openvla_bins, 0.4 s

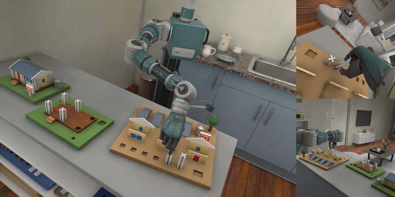R 92 189 814, -15 84 52, -33 46 -83, 19, tips 15 23 125, 15 71 126, 6 44 74, -10 40 66, -21 39 59. Base. Camera 1538, 15 -84 -53

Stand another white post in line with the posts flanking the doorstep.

125 144 138 127 126 128 26 128 133 128 128 121 128 128 128 128 128 128 128 128 128 128 128 128 128
